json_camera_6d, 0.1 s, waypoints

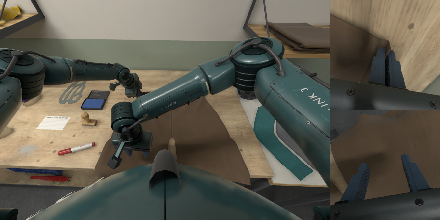R -96 155 480, 0 66 75, -99 -8 7, 50. L -137 -90 736, 21 29 93, 1 -96 30, 3. Base. Head 0 49. Camera 1185, 0 -66 -75
{"right": {"position": [-0.096, 0.155, 0.480], "rotation": [-0.107, 0.749, -0.654, -0.994, -0.079, 0.071], "gripper": 0.050}, "left": {"position": [-0.137, -0.090, 0.736], "rotation": [-0.977, 0.058, 0.204, 0.005, -0.955, 0.296], "gripper": 0.003}, "base": [0.000, 0.000, 0.000], "head": [0.000, 0.853]}

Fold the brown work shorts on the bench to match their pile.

{"right": {"position": [-0.096, 0.155, 0.480], "rotation": [-0.109, 0.748, -0.655, -0.994, -0.083, 0.070], "gripper": 0.050}, "left": {"position": [-0.137, -0.091, 0.736], "rotation": [-0.978, 0.056, 0.199, 0.007, -0.953, 0.304], "gripper": 0.000}, "base": [0.000, 0.000, 0.000], "head": [0.000, 0.849]}
